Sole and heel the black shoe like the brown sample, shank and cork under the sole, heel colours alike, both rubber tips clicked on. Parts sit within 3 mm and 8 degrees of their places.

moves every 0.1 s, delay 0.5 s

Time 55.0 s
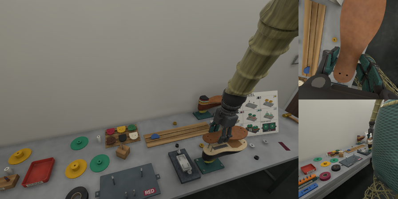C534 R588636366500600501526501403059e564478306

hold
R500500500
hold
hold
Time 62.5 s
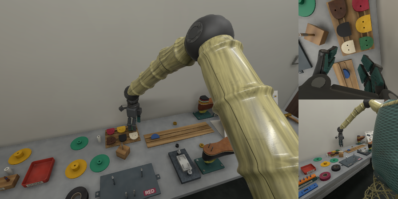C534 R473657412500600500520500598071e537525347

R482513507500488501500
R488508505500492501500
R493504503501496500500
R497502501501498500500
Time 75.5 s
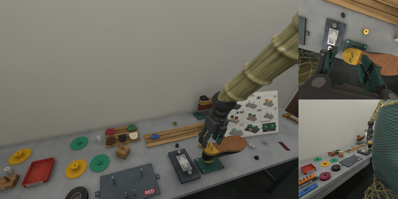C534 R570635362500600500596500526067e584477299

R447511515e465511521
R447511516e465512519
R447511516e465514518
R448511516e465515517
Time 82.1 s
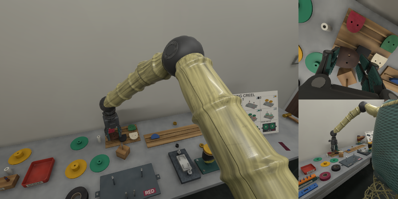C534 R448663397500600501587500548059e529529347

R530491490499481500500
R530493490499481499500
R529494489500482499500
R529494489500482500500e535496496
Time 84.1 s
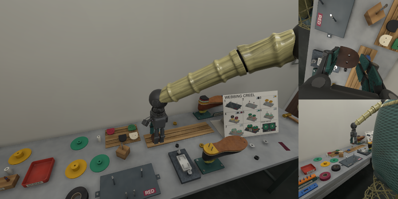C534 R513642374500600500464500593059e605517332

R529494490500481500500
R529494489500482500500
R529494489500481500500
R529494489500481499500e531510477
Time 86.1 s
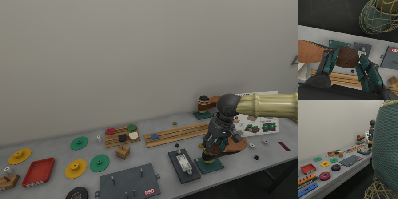C534 R576635351499600500402499480059e668542280

hold
hold
hold
hold
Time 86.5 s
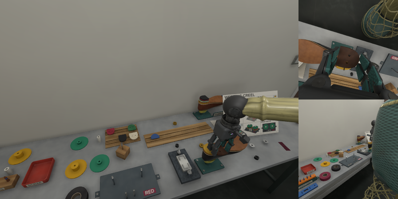C534 R579636350500600500404500473059e669544279

hold
hold
hold
hold
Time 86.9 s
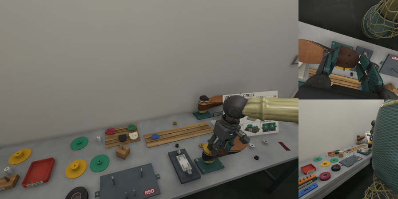C534 R579636350500600500404500473059e669544278

R499499500
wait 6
R498500502
R497500505
R496501510e496499509
R495501514501499500500
R495502516
R495503516
R495505512
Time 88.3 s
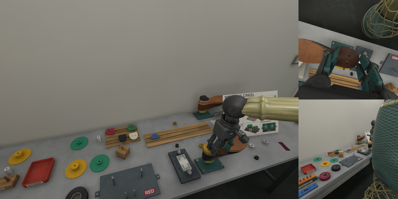C534 R579636351500600500404500473059e668543280

R497505508
R499505504
R500505501
R499504499
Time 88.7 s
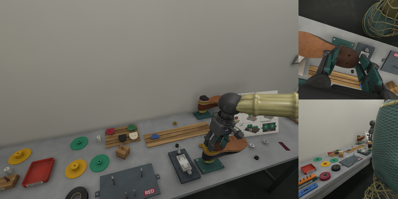C534 R577637358500600500404500473059e665541286

R499503499
hold
hold
hold
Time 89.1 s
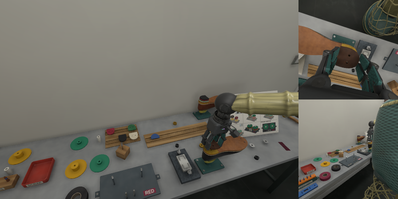C534 R576639360500600500404500473059e664541288

R499501500
R499503500
R499506500
R499508499
R500509499
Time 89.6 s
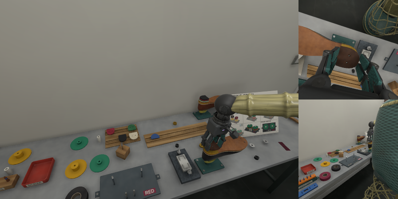C534 R576640360500600501404500473059e664541288

R499509500
R499507500
R499504500
hold
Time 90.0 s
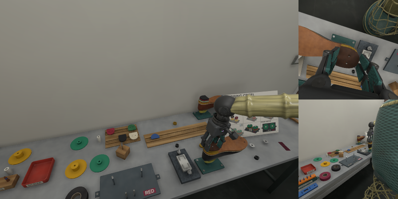C534 R576643360500600500404500473059e663541289

R500500499500500500510
R500500499500500500508
hold
R499500500
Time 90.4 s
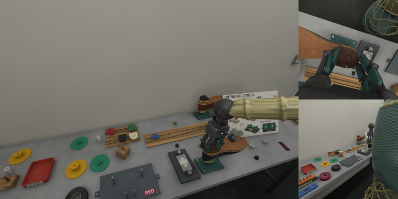C534 R576646360500600500404500473059e663542291

Re502504500
hold
hold
hold
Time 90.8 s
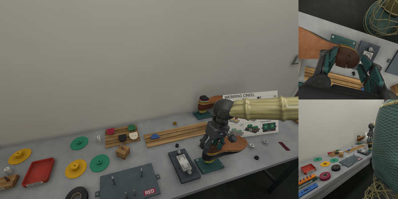C534 R576646360500600500404500473067e663542291

hold
R499496500
R500492500
R499486500
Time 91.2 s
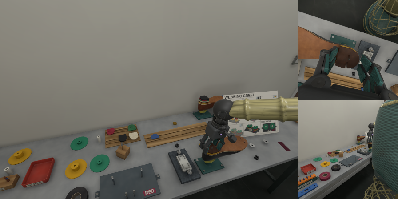C534 R576646360500600500404500473067e663543291

R498480500
R493479503500503500500
R486481507500506500500
R476487512499510500500
R467492516499513500500e474483529
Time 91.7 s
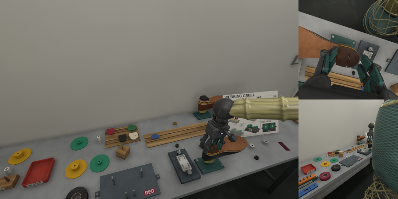C534 R576644360500600500404500473067e664542289

R462498519500516500500e469484535
R460501519500518500500e465484536
R459505520500518500500e463486537
R458509520501518500500e461490537
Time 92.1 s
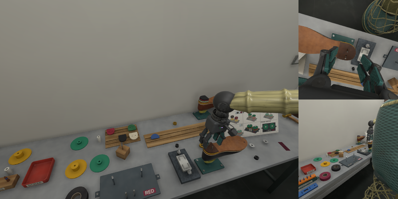C534 R572635362500600501402500479067e659536293

R458512520501518500500e460492536
R458514520500518501500e459495535
R459515520500518501500e458498533
R459515520501518500500e458500531
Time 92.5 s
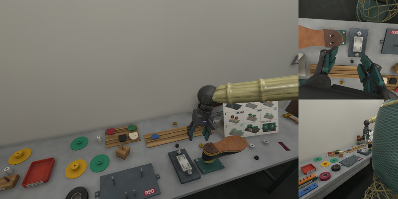C534 R556635370500600499400500503067e644529309

R458515520501518500500e457502530
R458515521501518501500e457503528
R459515520501518501500e457505525
R459515520501518500500e456506524
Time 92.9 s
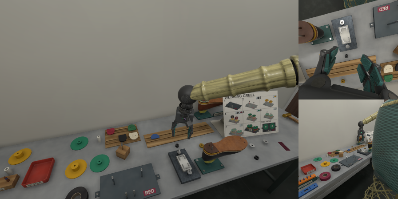C534 R536641380500600499406501533067e625526325

R460515520501518500500
R459515521500518501500
R459516521500518501500
R459517520501518500500e456514518
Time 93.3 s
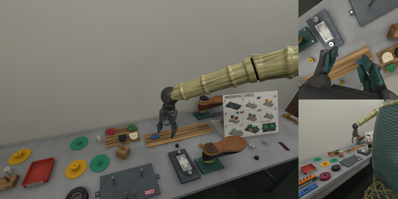C534 R520647388500600500416500555067e606528337

R460518520501518500500
R461520519501517500500
R464520518501516500500
R469519516501514500500
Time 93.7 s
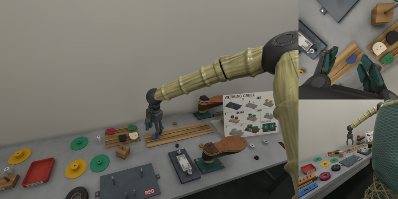C534 R502654397500600499435501576067e586532347

R476516513501511501500e475517508
R483512509501508501500e483514506
R490507506501505500500
R494504503
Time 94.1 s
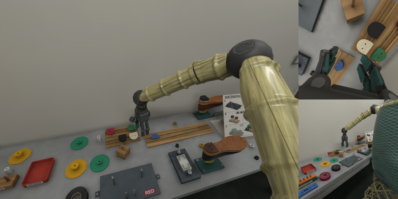C534 R484662405500600499457501590067e567539353

R497502501500501500500
hold
R501499500
hold
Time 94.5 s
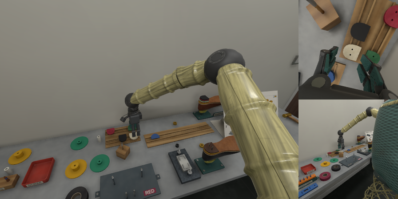C534 R475668410500600500471500596067e558544356

hold
hold
hold
hold
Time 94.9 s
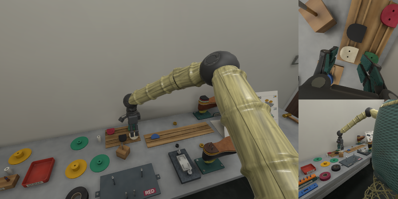C534 R473669411500600499473501596067e557545356

hold
hold
R501500500
hold
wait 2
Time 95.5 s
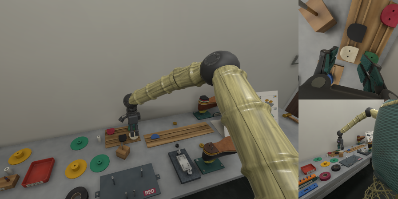C534 R474669411500600500472500596067e557545356

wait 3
R499503500
R499508500
R499514500
R499517500
R499518500501500500500
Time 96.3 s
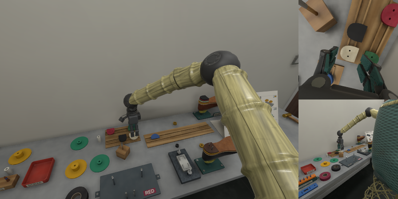C534 R474669411500600500472500596067e558545356

R499516500
R499511499
R499506499
R500502500
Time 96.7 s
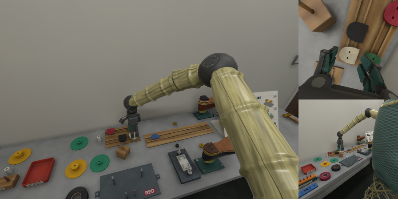C534 R473676411500600500473500596067e556548357

hold
R500500500500500500483
hold
hold
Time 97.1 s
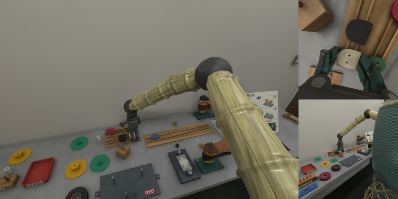C534 R473680411500600500472500596067e554551358

hold
R500499500
R500498500e504501500
R500496500
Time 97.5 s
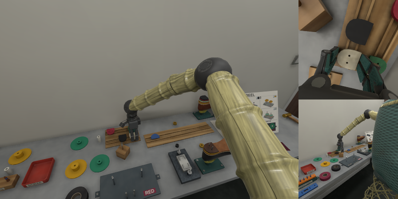C534 R473680411500600500472500596058e554551358

R500492499
R499487499
R499485500
R500485500
R501488500499500500500
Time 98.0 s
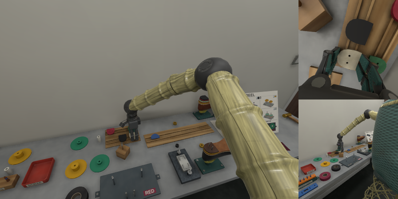C534 R473679411500600500473500596058e555551358

R500492500
hold
hold
hold
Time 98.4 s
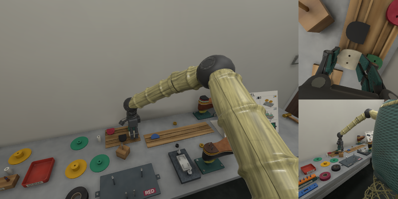C534 R473674411500600500472500596058e556547357

R505496498500502500500
R510492496500505500500
R518484493500508500500e518484494
R526478489500511500500
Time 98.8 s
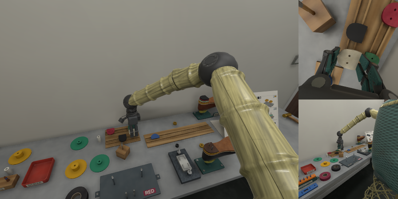C534 R473671411500600500472500596058e556546357

R533474486500515500500
R537473485500517500500
R539476484499518500500
R539481483499518500500e530474482
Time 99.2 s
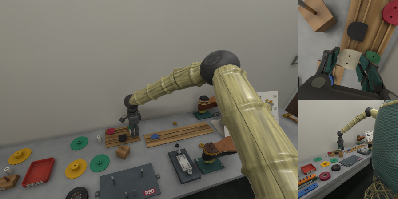C534 R476669410500600500477500597058e560542355

R541485483499518499500e529476482
R541486484499518499500e527477481
R540486484499518500500e526477480
R540487483499518500500e525478479
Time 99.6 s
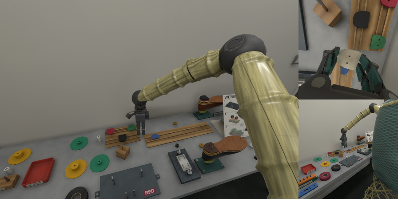C534 R491658404499600501500499600058e572527348

R541487483500518499500e525478478
R541487483500519499500
R540487484499518500500
R540487484499518500500
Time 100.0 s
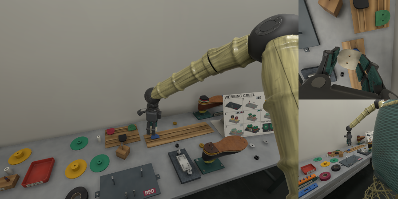C534 R508651397500600500527500596058e585517339

R541487483499519499500
R540486483499518499500e522482473
R540486484500518499500e524484472
R540487484500518499500
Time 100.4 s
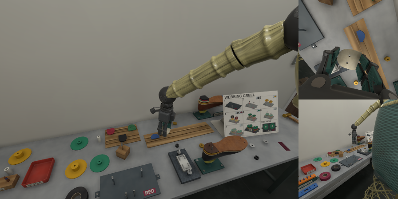C534 R526646389500600501553500585058e596508329

R541488484499518500500
R539488484499518500500
R537492484499517499500
R534495486500515499500e512491478
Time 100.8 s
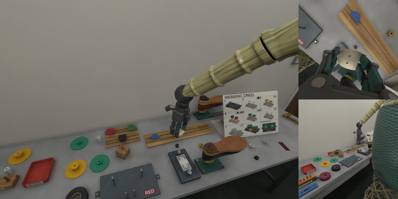C534 R544640382499600500574500568058e606500317

R527499489500512499500e511495484
R521501492500510499500e506497489
R513502495499506499500
R506501497500503499500
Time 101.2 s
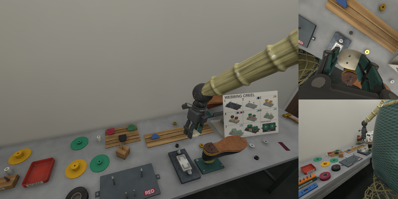C534 R561635375499600500589501545058e614494304

R502500499
R500500499500500500500
hold
R500500500
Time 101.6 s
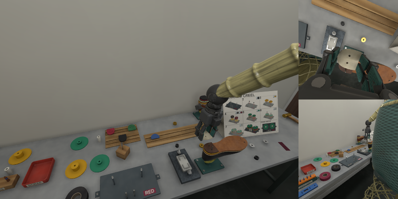C534 R572635370500600500596500529058e617492299

hold
hold
hold
hold
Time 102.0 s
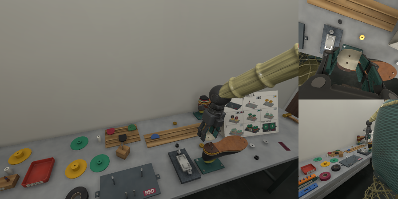C534 R573635370500600500596500528058e618492299

hold
R500500498
R501500494
R503501489
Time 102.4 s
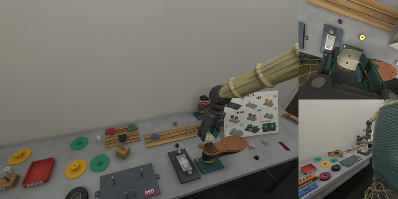C534 R573635370500600500596500528058e618492299

R504502486500501500500
R505503484
R505503483
R503504487
R502505491
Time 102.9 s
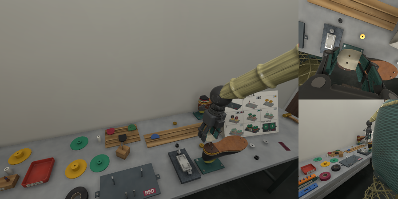C534 R574636367500600500596500528058e618491297

R501506496
R500506499e502503503
R499504500
R500502500
